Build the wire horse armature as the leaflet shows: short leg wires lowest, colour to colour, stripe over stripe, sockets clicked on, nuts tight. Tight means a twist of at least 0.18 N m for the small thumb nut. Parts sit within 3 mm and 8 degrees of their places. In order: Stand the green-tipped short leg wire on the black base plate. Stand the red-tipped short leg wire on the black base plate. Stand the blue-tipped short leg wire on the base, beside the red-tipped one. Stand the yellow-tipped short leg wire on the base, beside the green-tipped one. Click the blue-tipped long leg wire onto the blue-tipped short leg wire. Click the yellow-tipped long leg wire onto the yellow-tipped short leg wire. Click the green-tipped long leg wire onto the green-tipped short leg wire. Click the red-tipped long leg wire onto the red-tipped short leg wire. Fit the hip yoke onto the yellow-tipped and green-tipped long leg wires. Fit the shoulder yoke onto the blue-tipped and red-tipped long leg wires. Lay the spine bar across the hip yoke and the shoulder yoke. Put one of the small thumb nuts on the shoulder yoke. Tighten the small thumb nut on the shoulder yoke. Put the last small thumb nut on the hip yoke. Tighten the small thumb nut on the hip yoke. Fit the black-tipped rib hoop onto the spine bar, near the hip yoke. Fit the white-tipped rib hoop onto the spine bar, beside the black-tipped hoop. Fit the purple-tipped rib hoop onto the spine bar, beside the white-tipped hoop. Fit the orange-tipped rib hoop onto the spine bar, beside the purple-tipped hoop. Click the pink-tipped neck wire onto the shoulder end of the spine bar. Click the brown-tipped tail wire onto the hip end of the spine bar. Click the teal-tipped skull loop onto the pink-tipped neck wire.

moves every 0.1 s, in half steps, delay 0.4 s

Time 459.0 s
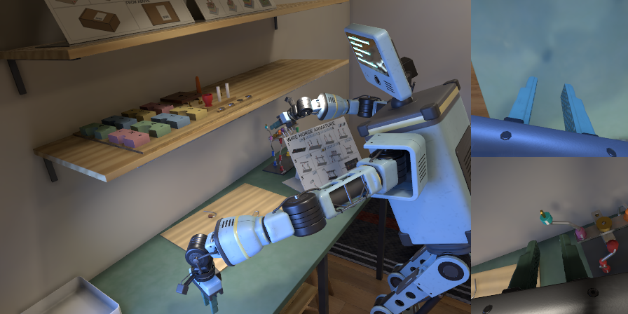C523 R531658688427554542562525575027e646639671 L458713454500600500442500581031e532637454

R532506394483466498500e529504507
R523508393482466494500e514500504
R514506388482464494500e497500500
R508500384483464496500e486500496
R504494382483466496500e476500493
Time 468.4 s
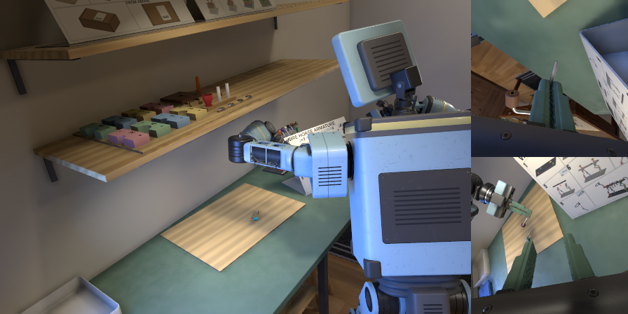C523 R616652621423558526562563547036e726641576 L549686627557581483513512598003e492631566

R498504501 L598468512492492484500
R484506506498500501500 L587468511493494485500
R471518509496500501500 L572478508495494488500
R466518510 L552484509497496490500
R472514507497500500500 L535488505496496493500
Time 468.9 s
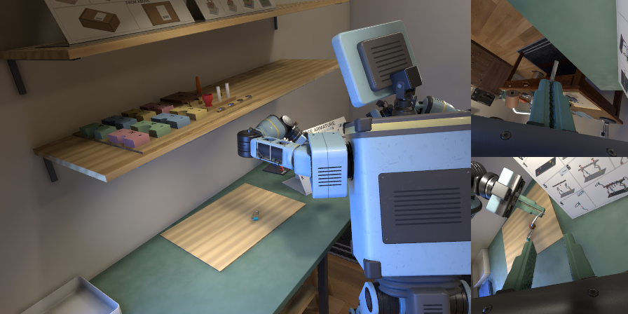C523 R616652621423558526562563547036e726641576 L580676632571568481508518598003e501631577

R484508506 L518494503
L506498501
hold
hold
hold
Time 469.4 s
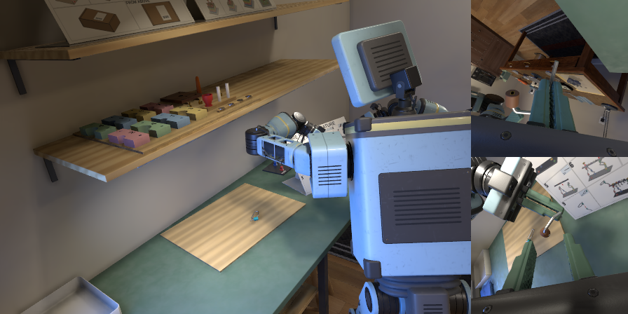C523 R609655623422558524562564546036e721643578 L598670634578560482506522597003e508632583

B501498504
B502496511
B502493519
B503489526
B505486533
B506484540
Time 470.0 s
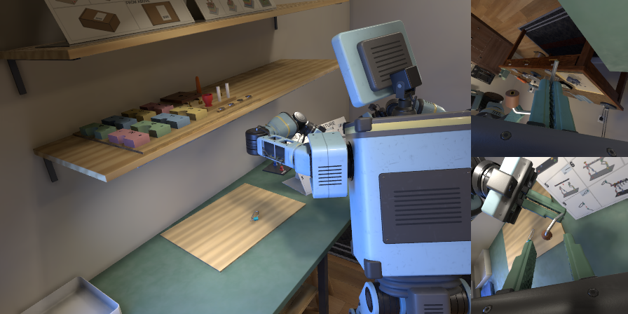C523 R608655623422558524562564546036e720643579 L598670634579559483505522597003e508632583

B507481548
B508478554
B509476560
B510475564
B511473569
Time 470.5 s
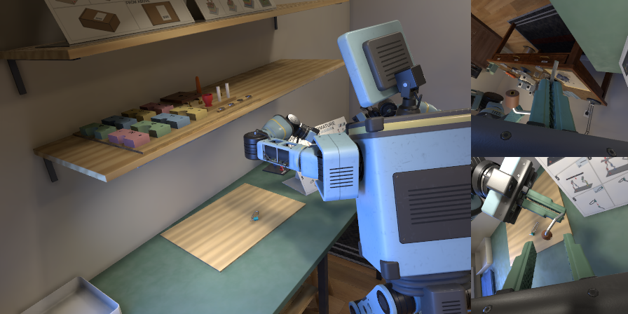C523 R601655623420558514556564553036e717643591 L589670632580559492493522597003e506632572

B512471574
B513469578
B513468579
B513468582
B514467584
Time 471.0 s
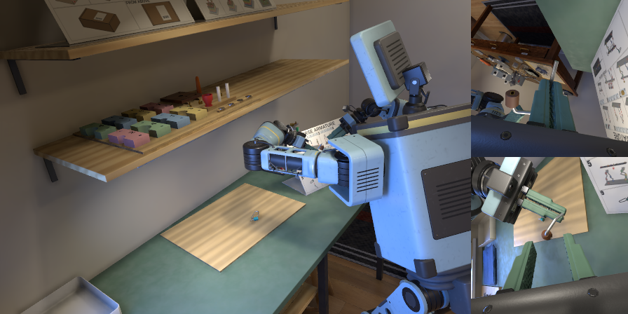C523 R585655619419558495542564565036e707643615 L571670626580559511470522593003e505632549

B514467584
B514467585
B514467585
B513467583
B513468580
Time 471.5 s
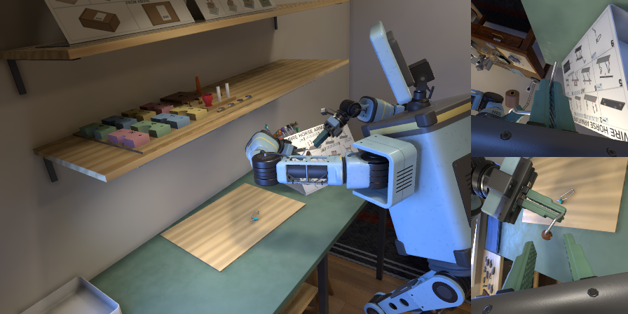C523 R567655610424558471520564574036e685643642 L552670612572559535443522579003e512632519

B513469578
B512471574
B511473569
B510474566
B509476560
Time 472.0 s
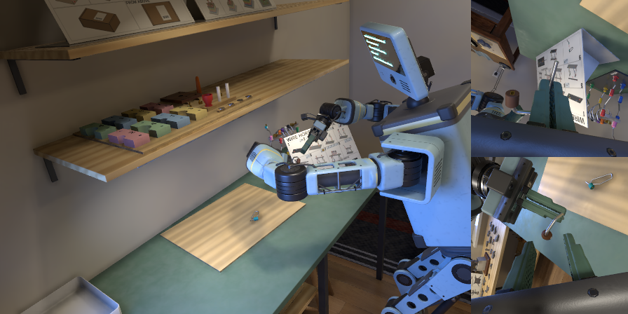C523 R553655595437558449497564577036e655643662 L538670593558559556422522558003e529632492

B508478554
B507481548
B506484542
B505487535
B504489527
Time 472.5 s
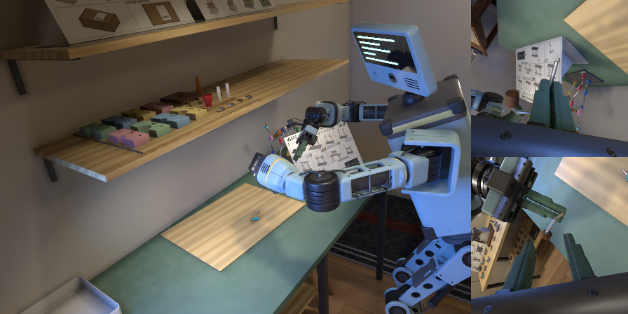C523 R545655581451558435478564573036e626643671 L531670575543559568410522537003e548632474

B503492519
B502495512
hold
hold
hold
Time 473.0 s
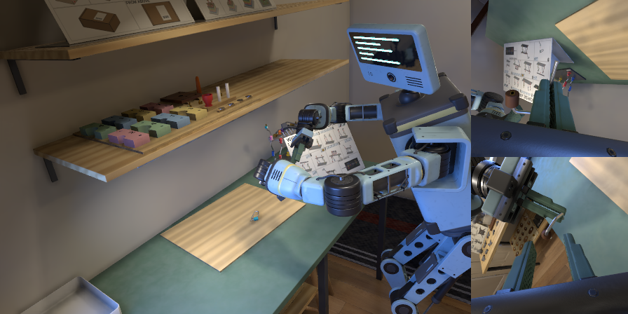C523 R542655572460558429468564570036e609643672 L529670565533559573406522525003e561632466

hold
hold
R499508486499502498500
R493518469497504497500
R489524462499504496500
R486526465
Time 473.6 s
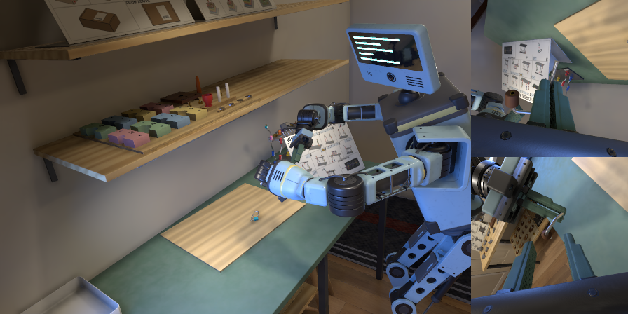C523 R542655572461558428467564569036e607643672 L529670563533559574405522524003e562632465

R487522472
R492516481
R495508491
hold
hold
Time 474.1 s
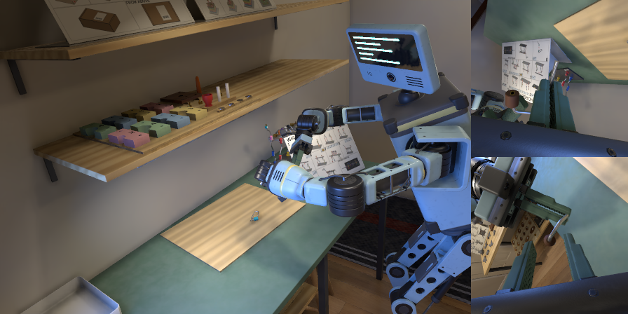C523 R540660565461558429470565570036e603645667 L529670563532559574405522524003e562632465

hold
R500500500500500500464
hold
hold
hold
hold
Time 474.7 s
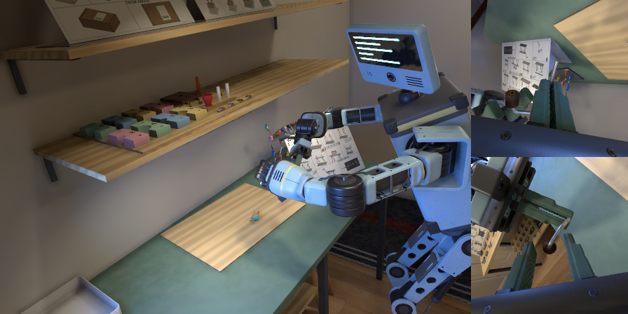C523 R539662562461558429470565570036e602646665 L529670564532559574405522524003e562632465

hold
hold
hold
L500500500500500500517
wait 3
L495492491
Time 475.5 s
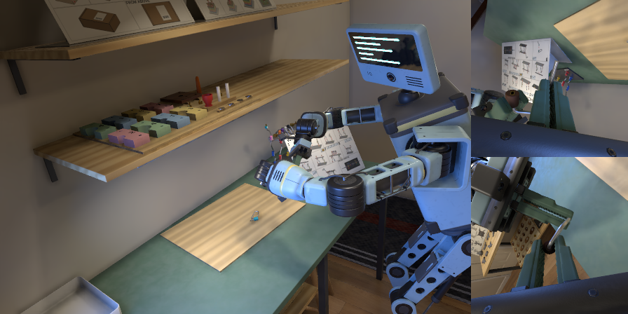C523 R539662562461558429470565570015e602646665 L529670563532559574405522524003e562632465

L487478472
R495502512500504500500 L473486455494496502500
R485506536502510499500 L460520445483488504500
R472510564504518499500 L454552447474482506500
R462514589509524498500 L452570454471480509500
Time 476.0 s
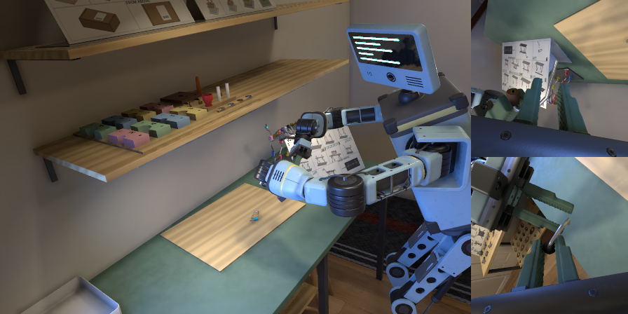C523 R539662562461558429470565570015e602646665 L529669562532559574405522524020e563632465

R456518601510526497500 L454578460469478510500e497490505
R456518604510526497500 L457582463469478510500
R456516604512526495500 L457580463469478510500
R456514604513524494500e512480521 L457580460469480510500
R453514603514520491500e507476515 L457578460469480510500
